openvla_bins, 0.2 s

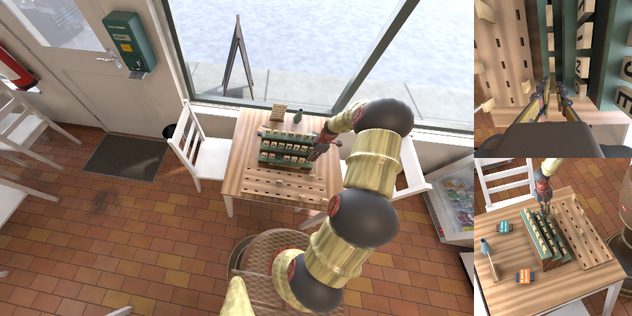R 445 -3 1043, -1 51 86, 17 -84 51, 11. Base. Camera 1757, 0 -50 -86

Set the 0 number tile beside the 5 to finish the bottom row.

128 130 132 128 128 128 0 128 128 128
